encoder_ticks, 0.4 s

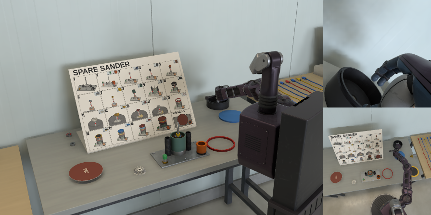R joints 88 46 -120 49 26 -45 104, 667 -526 79, 34 -41 -85, 55 -65 53, 39, tips 12 14 104, 20 65 106, 6 65 105, -9 34 55, -18 33 50. Torso joints 612. Base. Camera -564 1095 952, 66 -63 -42, -70 -71 -4
3045,2570,682,2604,2347,1537,3234,39,12,14,104,20,65,106,6,65,105,-9,34,55,-18,33,50,612,0,0,2048

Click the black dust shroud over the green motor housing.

2962,2531,700,2508,2316,1589,3283,24,13,21,104,20,59,105,6,60,105,-9,34,54,-17,33,50,612,0,0,2048
